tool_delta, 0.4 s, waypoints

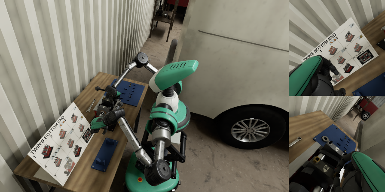R -116 936 1026, -2 100 1, 15 0 99, 1, tips 16 35 106, 20 57 109, 7 45 62, -10 43 56, -22 42 51. L -140 830 645, 0 100 -1, 97 0 -24, 22, tips 15 -21 124, 15 -72 125, 6 -43 74, -10 -40 66, -21 -39 60. Base. Camera 1112, 9 63 77, 99 -14 0

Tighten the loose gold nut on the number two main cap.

R501500498500497494502t500499500i500502500m500500500r500500500l501500500 L500500499t500500500i500500500m500500499r500500500l500500500 B500500500
